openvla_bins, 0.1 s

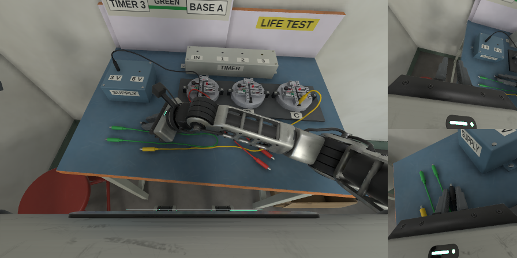R -137 -17 513, -74 8 67, 34 -82 47, 17. L -419 -88 341, 0 -32 95, 100 6 2, 22. Base. Head 0 60. Camera 452, 0 -50 -87

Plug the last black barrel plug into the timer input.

128 128 128 128 128 128 39 128 128 128 128 128 128 52 128 128 128 128 128
